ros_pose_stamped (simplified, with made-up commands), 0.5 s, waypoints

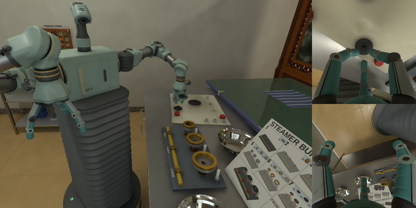R 367 -264 317, 0 0 -100, 0 100 0, 142, tips 0 -82 147, 71 41 147, -71 41 147. L 202 545 76, 0 0 -100, 93 38 0, 28, tips 0 22 146, 19 -11 147, -19 -11 146. Base. Camera 919 -395 641, -63 63 -45, 70 72 2
right_pose: {position: {x: 0.3672, y: -0.2638, z: 0.3167}, orientation: {x: 0.000, y: -1.000, z: 0.000, w: 0.001}}
right_gripper: {position: 0.1421}
right_thumb: {thumb_x: 0.0000, thumb_y: -0.0818, thumb_z: 0.1467}
right_index: {index_x: 0.0707, index_y: 0.0408, index_z: 0.1467}
right_middle: {middle_x: -0.0707, middle_y: 0.0408, middle_z: 0.1467}
left_pose: {position: {x: 0.2017, y: 0.5445, z: 0.0759}, orientation: {x: 0.558, y: 0.830, z: 0.001, w: 0.001}}
left_gripper: {position: 0.0284}
left_thumb: {thumb_x: 0.0000, thumb_y: 0.0224, thumb_z: 0.1464}
left_index: {index_x: 0.0193, index_y: -0.0113, index_z: 0.1467}
left_middle: {middle_x: -0.0191, middle_y: -0.0107, middle_z: 0.1462}
base: {forward: 0.0000, left: 0.0000, turn_left: 0.000}

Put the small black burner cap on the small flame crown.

right_pose: {position: {x: 0.3673, y: -0.2636, z: 0.3166}, orientation: {x: 0.000, y: -1.000, z: 0.000, w: 0.001}}
left_pose: {position: {x: 0.2024, y: 0.5443, z: 0.0365}, orientation: {x: 0.558, y: 0.830, z: 0.001, w: 0.001}}
left_gripper: {position: 0.0285}
left_thumb: {thumb_x: 0.0000, thumb_y: 0.0230, thumb_z: 0.1464}
left_index: {index_x: 0.0194, index_y: -0.0113, index_z: 0.1460}
left_middle: {middle_x: -0.0193, middle_y: -0.0107, middle_z: 0.1461}
